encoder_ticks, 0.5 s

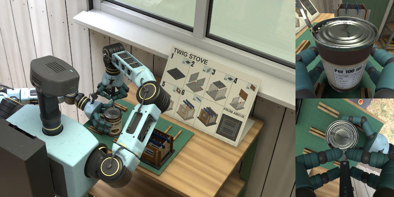R joints 119 2 -104 74 -53 89 130, 431 52 172, -11 -1 -99, -45 89 4, 3, tips 19 -11 105, 19 9 104, -19 14 107, -19 -13 107. L joints 37 59 -57 115 -49 39 -166, 414 38 66, 7 -96 -26, -100 -7 0, 64, tips 19 40 131, 19 -40 131, -19 -42 132, -19 42 131. Torso joints 581. Base. Camera -690 -845 1415, 64 41 -65, 56 -83 2
3401,2074,859,2894,1442,3060,3527,3,19,-11,105,19,9,104,-19,14,107,-19,-13,107,2469,2725,1404,3357,1495,2489,164,64,19,40,131,19,-40,131,-19,-42,132,-19,42,131,581,0,0,2048

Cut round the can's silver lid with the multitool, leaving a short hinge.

3399,2065,864,2875,1444,3078,3500,3,19,-10,105,19,8,104,-19,8,104,-19,-6,103,2468,2724,1405,3356,1496,2490,163,49,19,30,130,19,-24,129,-19,-26,131,-19,27,130,580,0,0,2048
